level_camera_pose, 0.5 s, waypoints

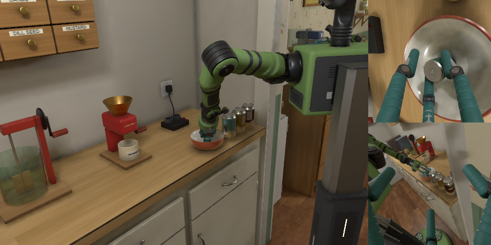R 601 229 1431, -98 7 -20, -21 -20 96, 102. L 76 539 1207, -3 75 66, 88 33 -34, 38. Camera 1511, -2 37 93, 100 5 0
R650557608402507480479480596102 L519635552497575566588533466038

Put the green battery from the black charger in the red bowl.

L519636552497575566588533466025
